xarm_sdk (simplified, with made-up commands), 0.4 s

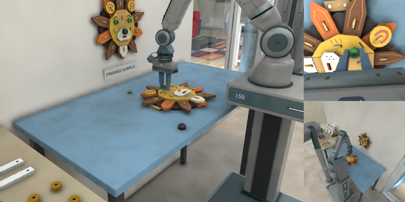R 196 -408 886, 1 0 -100, -2 -100 0, 24. Base. Camera 1110 276 1302, -71 -59 -39, -64 77 -1
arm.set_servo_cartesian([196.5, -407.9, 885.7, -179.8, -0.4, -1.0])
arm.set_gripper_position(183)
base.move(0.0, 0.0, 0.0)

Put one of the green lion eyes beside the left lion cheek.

arm.set_servo_cartesian([196.6, -407.5, 883.8, -179.9, -0.1, -1.1])
arm.set_gripper_position(5)
